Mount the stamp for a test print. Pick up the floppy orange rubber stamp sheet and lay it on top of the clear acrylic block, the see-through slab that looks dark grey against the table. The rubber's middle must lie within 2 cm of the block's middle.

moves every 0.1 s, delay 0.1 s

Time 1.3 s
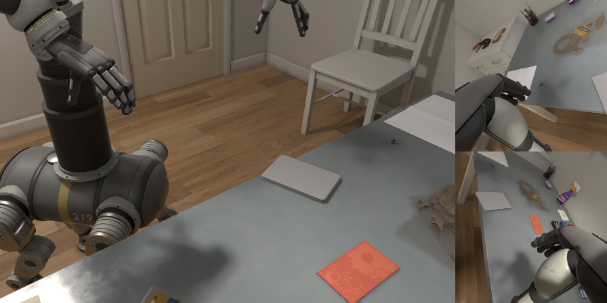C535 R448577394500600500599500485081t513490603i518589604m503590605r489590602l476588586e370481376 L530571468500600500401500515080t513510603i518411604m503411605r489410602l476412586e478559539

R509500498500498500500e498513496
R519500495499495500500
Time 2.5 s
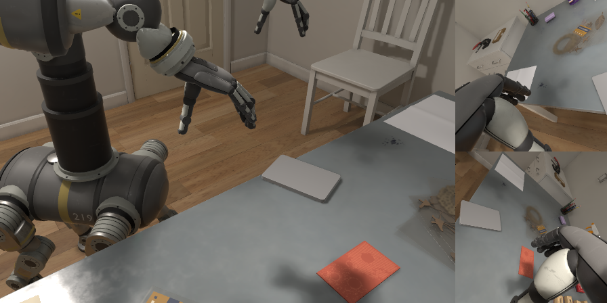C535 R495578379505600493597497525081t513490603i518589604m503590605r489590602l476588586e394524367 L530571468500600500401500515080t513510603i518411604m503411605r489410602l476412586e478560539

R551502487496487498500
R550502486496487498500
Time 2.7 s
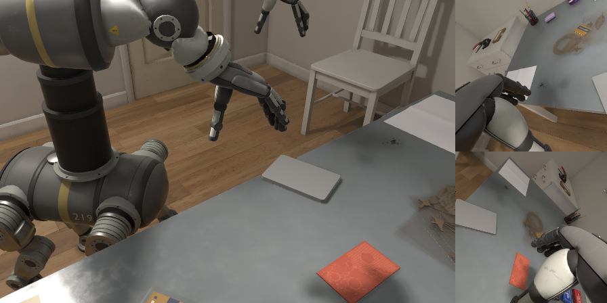C535 R509579375507599491593497538081t513490603i518589604m503590605r489590602l476588586e405535370 L530571468500600500401500515080t513510603i518411604m503411605r489410602l476412586e478559539

R549502485496487498500
R549501486497488498500
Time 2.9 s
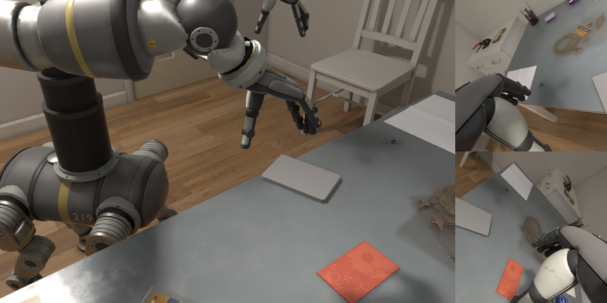C535 R520579372509599490588497547081t513490603i518589604m503590605r489590602l476588586e417541374 L530571468500600500401500515080t513510603i518411604m503411605r489410602l476412586e478559539

R539502489497491499500
R525501492497494499500
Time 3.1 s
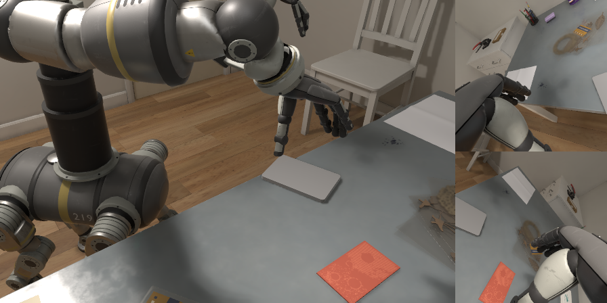C535 R531579369511599489584496555081t513490603i518589604m503590605r489590602l476588586e431542380 L530571468500600500401500515080t513510603i518411604m503411605r489410602l476412586e478559539

R512500494498497499500
hold
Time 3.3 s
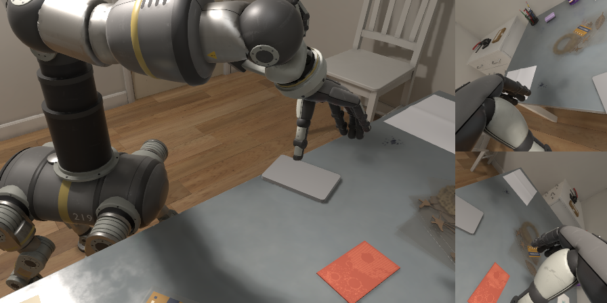C535 R535579368512599488581497558081t513490603i518589604m503590605r489590602l476588586e439540385 L530571468500600500401500515080t513510603i518411604m503411605r489410602l476412586e478559539

hold
hold
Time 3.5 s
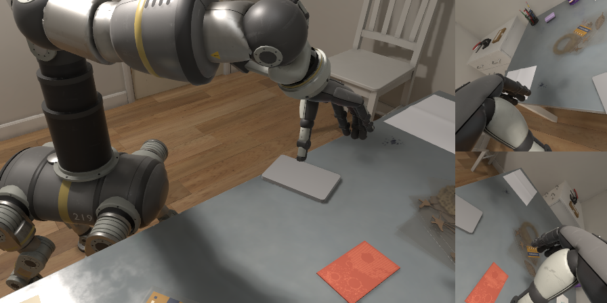C535 R536580368513598488581497558081t513490603i518589604m503590605r489590602l476588586e441540385 L530571468500600500401500515080t513510603i518411604m503411605r489410602l476412586e478559539

R500500500
hold
R500504500 L500503500
R500510500500500501500e501511500 L500509500e498514495
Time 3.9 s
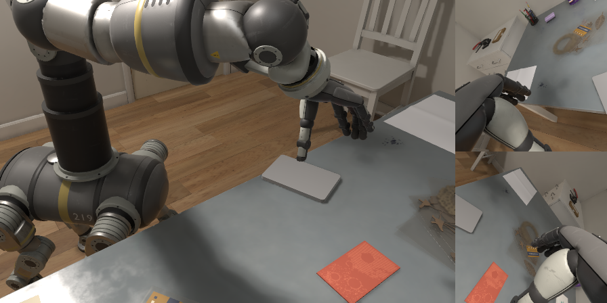C535 R536580368513598488581497558081t513490603i518589604m503590605r489590602l476588586e441540385 L530571468500600500401500515080t513510603i518411604m503411605r489410602l476412586e478559539

R500517500e502522498 L501517500500500501500e498526492
R501524500e501530496 L501524499e500533492
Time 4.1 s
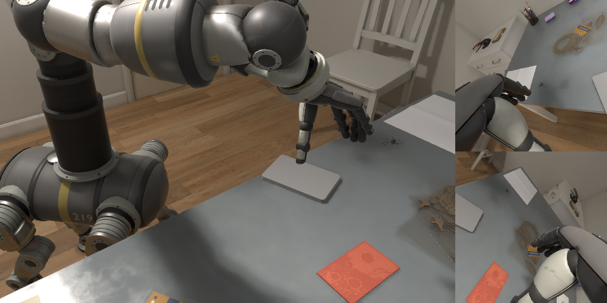C535 R535581367512598487581497558081t513490603i518589604m503590605r489590602l476588586e441542386 L530572468500600500401500515080t513510603i518411604m503411605r489410602l476412586e478562538

R501527499500500501500e500532495 L501525499500500501500e501534493
R500528499e500532495 L500528500e501536494
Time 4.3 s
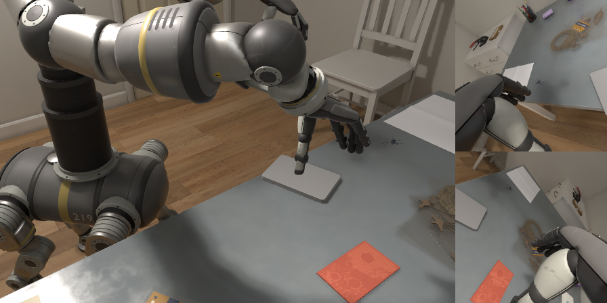C535 R536587368511599488581498558081t513490603i518589604m503590605r489590602l476588586e441548385 L530578468499600500401499515080t513510603i518411604m503411605r489410602l476412586e478569537

R500525500e499530493 L500525500e502534495
R500522500e499528492 L500522500e504532495
